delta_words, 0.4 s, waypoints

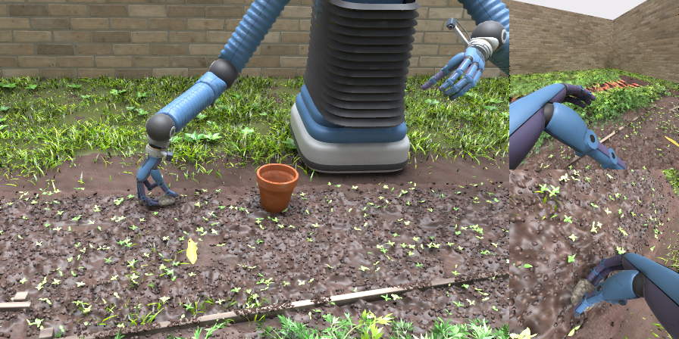R -274 796 1334, 40 91 7, -90 41 -18, 48, tips 15 9 144, 24 72 142, 6 71 142, -9 32 71. L 466 369 1183, -74 65 -17, 0 25 97, 116, tips 15 27 139, 23 -111 142, 6 -111 142, -11 -112 137. Camera 896, 1 46 89, 100 -2 0

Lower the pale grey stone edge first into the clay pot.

R down 2 tipaway 0 close 7t500504500m500495500r500500500 L down 1
